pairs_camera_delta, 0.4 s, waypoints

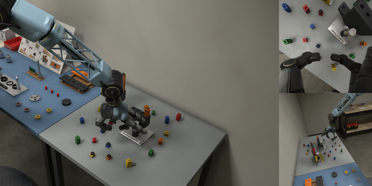R -105 158 1321, -2 69 72, 100 -2 5, 29, tips 0 -27 158, 30 125 157, 0 25 160, -30 125 157. Base. Camera 1022, 7 -81 -58

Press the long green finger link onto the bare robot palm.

position x=-134 y=+19 z=+22 rotation rx=-6.1 ry=-20.4 rz=-16.5 thumb thumb_x=+0 thumb_y=+0 thumb_z=+0 index index_x=+0 index_y=+0 index_z=+0 middle middle_x=+0 middle_y=+1 middle_z=+0 ring ring_x=+0 ring_y=+0 ring_z=+0
